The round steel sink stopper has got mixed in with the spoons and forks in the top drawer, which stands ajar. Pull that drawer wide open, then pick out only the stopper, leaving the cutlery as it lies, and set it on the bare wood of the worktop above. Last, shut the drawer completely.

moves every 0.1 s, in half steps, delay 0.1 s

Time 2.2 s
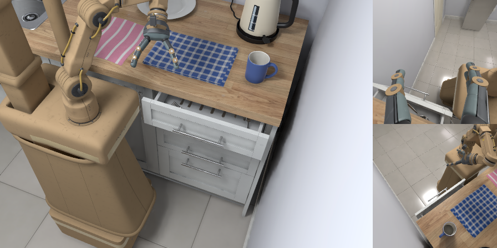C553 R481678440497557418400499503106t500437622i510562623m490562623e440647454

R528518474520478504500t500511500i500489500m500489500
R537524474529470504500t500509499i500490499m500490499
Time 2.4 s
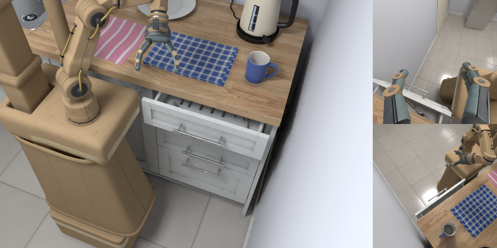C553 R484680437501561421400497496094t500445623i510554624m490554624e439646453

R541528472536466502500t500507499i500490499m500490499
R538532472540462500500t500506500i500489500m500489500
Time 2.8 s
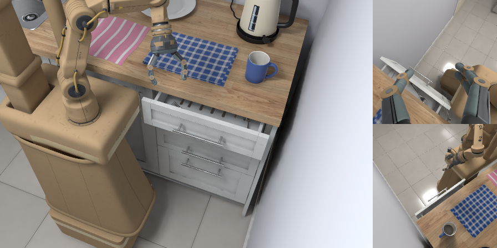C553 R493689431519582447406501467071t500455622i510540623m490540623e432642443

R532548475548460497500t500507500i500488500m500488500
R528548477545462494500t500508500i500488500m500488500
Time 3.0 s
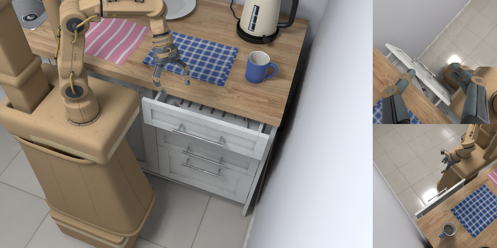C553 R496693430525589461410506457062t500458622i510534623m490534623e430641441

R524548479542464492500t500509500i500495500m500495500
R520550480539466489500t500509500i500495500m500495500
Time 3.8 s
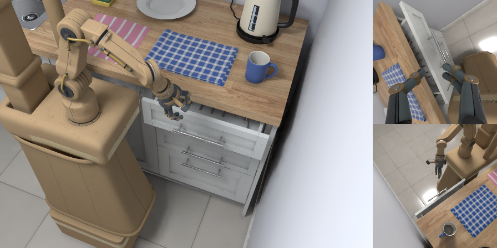C553 R502715426542588522438545436030t500476622i510521623m490521623e433642432

R500552494519484485500
R497556497516486485500
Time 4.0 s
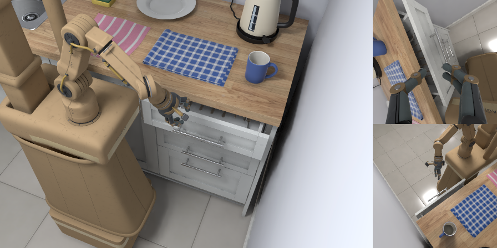C553 R503721425545584531445554436030t500477622i510521623m490521623e436644429

R494558498515488483500
R491560498513488482500t500499500
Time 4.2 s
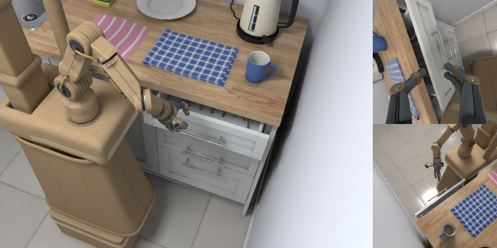C553 R502727425548579538451560437033t500476622i510523623m490523623e440646425

R492562501512490481500
R489564504510490480500
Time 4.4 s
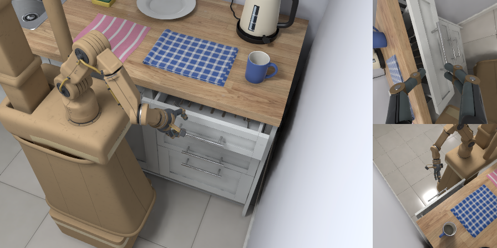C553 R501734426552573545458567439034t500476623i510524623m490524623e444649420

R486566507507492480500
R485568508506494478500
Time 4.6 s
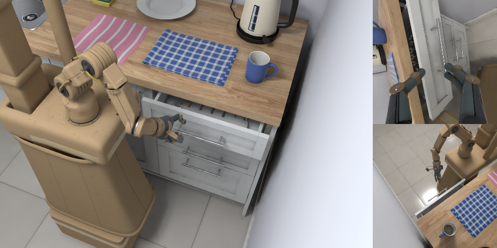C553 R500741426556567549466572440034t500475622i510524623m490524623e448654415

R485562508503496481500
R486552507500498484500
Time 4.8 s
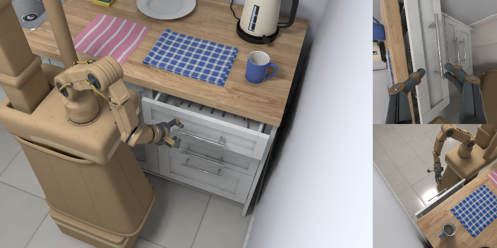C553 R499748428560561552472576442034t500475622i510524623m490524623e452661410

R490534505499498489500
R496514502
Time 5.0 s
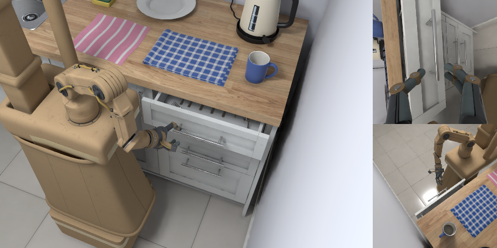C553 R497753429563558552477578442034t500475622i510524623m490524623e454667406

hold
hold
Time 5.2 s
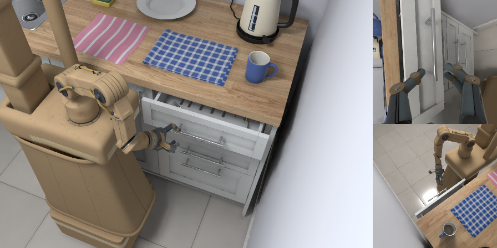C553 R497754429563557552478578441034t500475622i510524623m490524623e455669404

R502502501t500501500i500499500m500499500
R512510508
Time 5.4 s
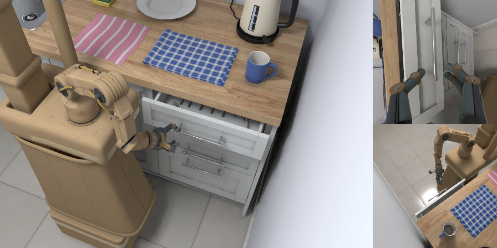C553 R497754429563557552478578441034t500475622i510524623m490524623e455669405

R524520518t500507498i500495499m500495499
R534530528t500503500i500497500m500497500
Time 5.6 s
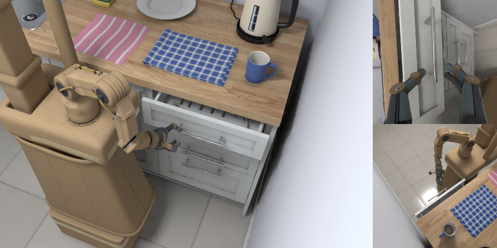C553 R500757431563557552478578441031t500477622i510522623m490522623e458671406

R540536533t500504499i500497499m500497499
R537532527t500511497i500491498m500491498
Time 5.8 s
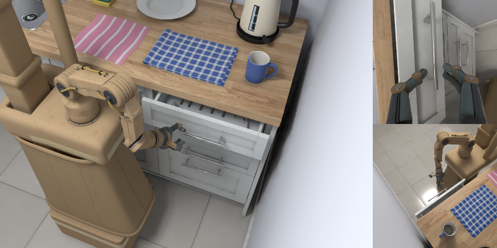C553 R504761435563557552478578441026t500480622i510520623m490520623e462675409

R527524521t500504500i500496500m500496500
R521518516t500502501i500497501m500497501
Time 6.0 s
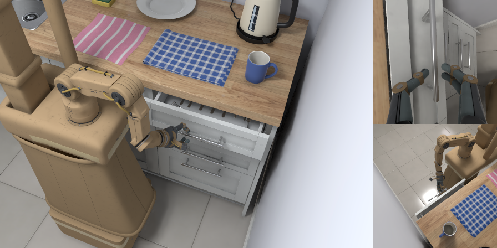C553 R507763437563557552478578441017t500485620i510516622m490516622e464677410

R516514512t500501502i500498501m500498501
R509508505t500503501i500496501m500496501
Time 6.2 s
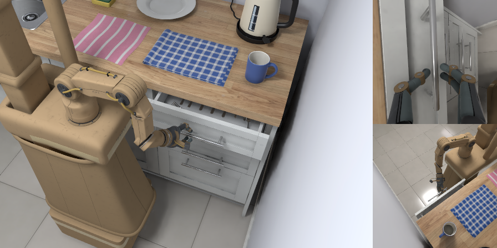C553 R509765439563557552478578441017t500485622i510516623m490516623e466679412

Rt500504500i500495500m500495500
Rt500505500i500495500m500495500
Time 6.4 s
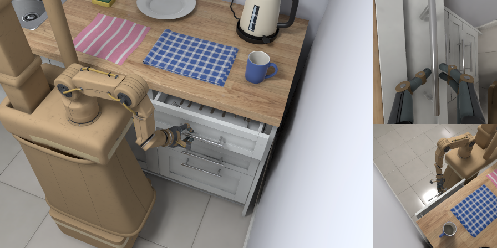C553 R510766439563557552478578441013t500487622i510514623m490514623e467680413

Rt500505500i500494500m500494500
Rt500505500i500495500m500495500
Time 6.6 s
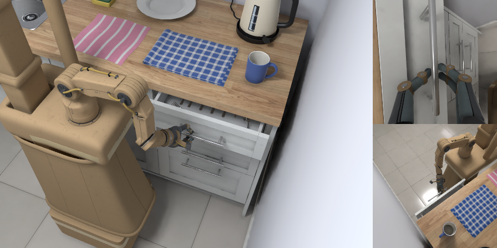C553 R510765439563557552478578441007t500490622i510511623m490511623e467680413

Rt500505500i500494500m500494500
R500500497t500501499i500497499m500498499
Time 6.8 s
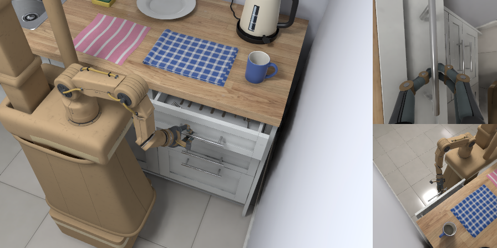C553 R510766439563557552478578441002t500492622i510509624m490507623e467680413

R501500496t500508496i500492496m500494497
Rt500515491i500488493m500490494
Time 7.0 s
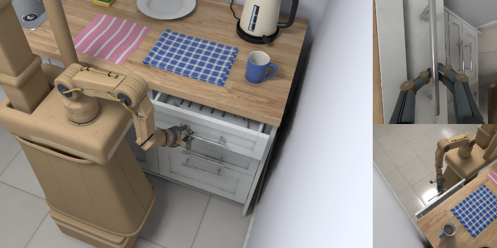C553 R510766439563557552478578441000t500492622i510508624m490505623e467680413

Rt500519489i500484492m500487493
Rt500519488i500484491m500489494
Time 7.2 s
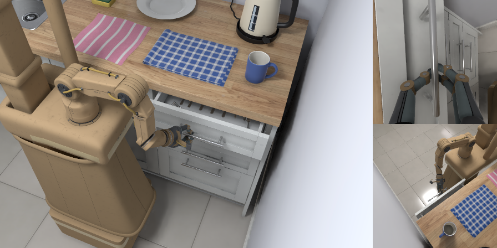C553 R510766439563558552478578441000t500495621i510507623m490501620e467680413

Rt500517490i500484492
Ri500484492
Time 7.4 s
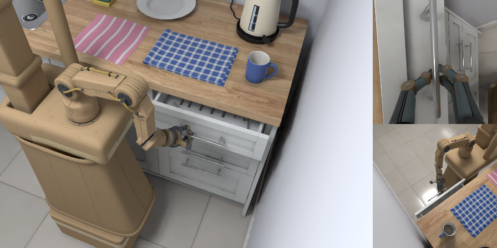C553 R510766439563558552478578441000t500497620i510506622m490500620e467680413

R497498492t500516490
R492498479
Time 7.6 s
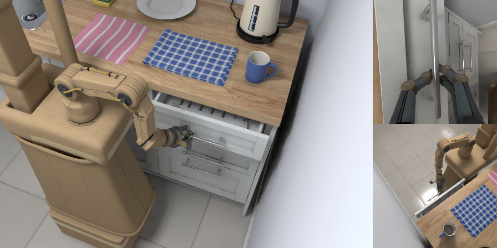C553 R510766439563558552478578441000t500497620i510506622m490500620e467680413

R486498461
R478498441498502499500i500485492
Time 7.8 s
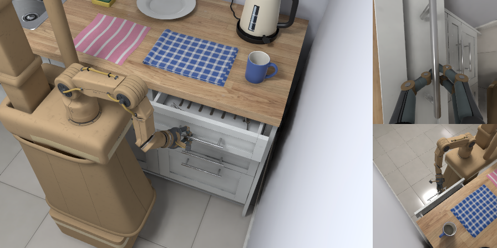C553 R509766437563558552478578441000t500497620i510505622m490500620e466680412

R469498423496502499500
R466498406494504498500
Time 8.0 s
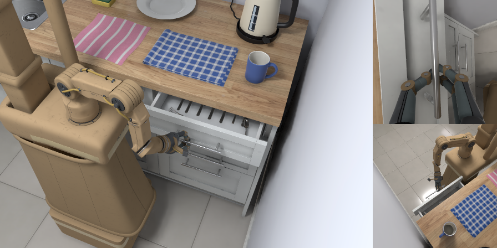C553 R507766430564558551478577441000t500497620i510506622m490499620e464681408

R461498396491506498500
R459498392489506498500
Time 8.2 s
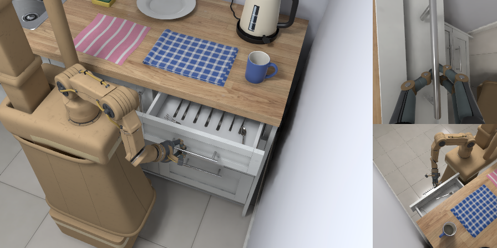C553 R503766420565558549477576439000t500497620i510506623m490499620e459681402

R460498391489506498500
R460498391487506499500
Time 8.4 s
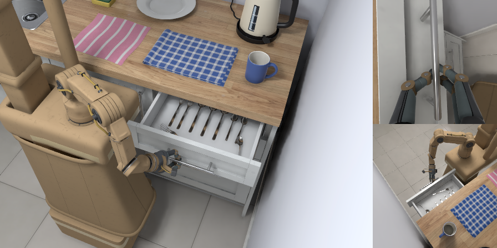C553 R499766409566560545476574437000t500497620i510506623m490499620e453681396

R460498391486506498500
R460498391486506498500
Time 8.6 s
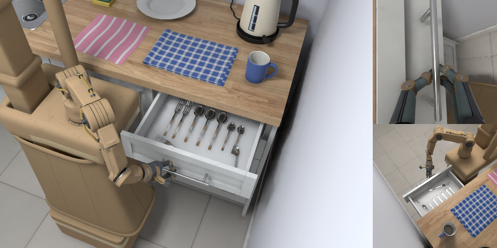C553 R494766397567561541475571434000t500498619i510506623m490499620e447681391

R460496393486506498500
R462496398486506498500
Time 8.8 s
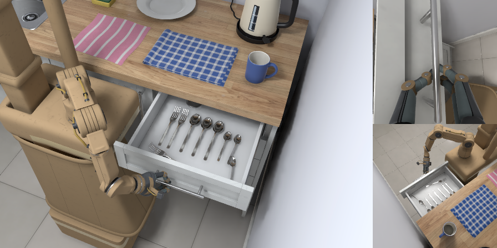C553 R490766386568563537474568432000t500498619i510506623m490499620e442683388

R465496403487504499500
R471496418490504499500
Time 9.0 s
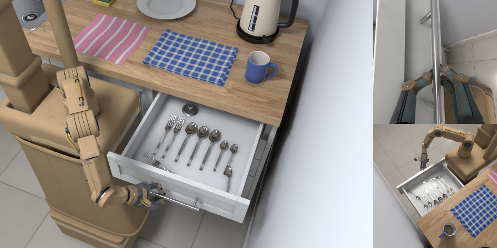C553 R486766375569564533474565429000t500498619i510506623m490500620e438685385

R477496435493504499500i500483491
R483496450494502500500
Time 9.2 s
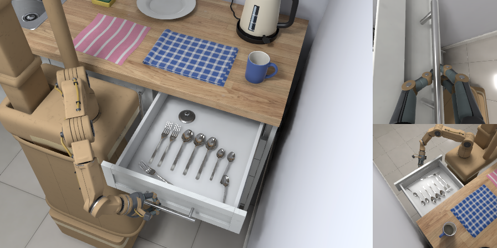C553 R483766367570565531473563428000t500499619i510506623m490500620e434688384

R486496461494502500500
R490496470
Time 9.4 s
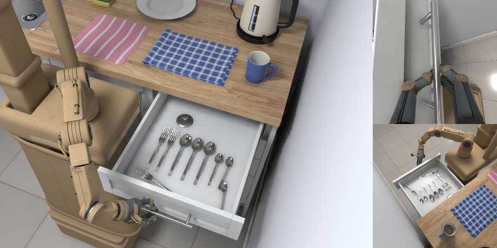C553 R481766363570566529472562427000t500499619i510506623m490500620e432691383

R491496476t500509495i500489495m500494497
Rt500502499i500497499m500498499
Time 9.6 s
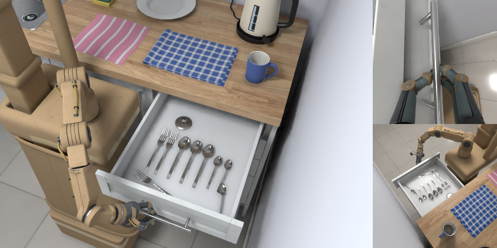C553 R480766360570566528472562426000t500499619i510506623m490500620e431693382

Rt500499500i500501500m500501500
Rt500499500i500501500m500501500
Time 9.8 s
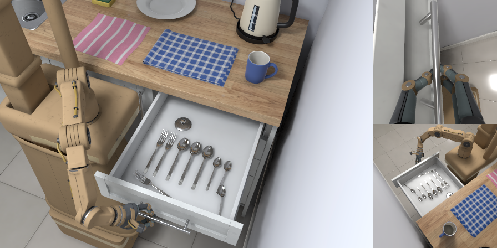C553 R480766359570566528472562426000t500497620i510508624m490501620e431694382

R501496498498500499500t500499499i500501499m500501499
R501498498t500498499i500501499m500502500
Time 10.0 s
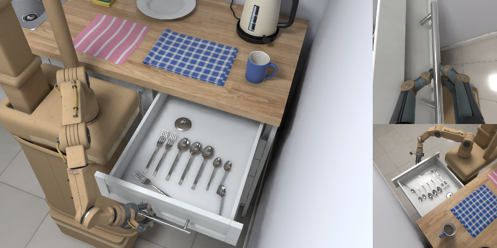C553 R480766359570566528472561426000t500496620i510510624m490502620e431694382

Rt500493500i500505498m500508501
Rt500488502i500509499m500514503
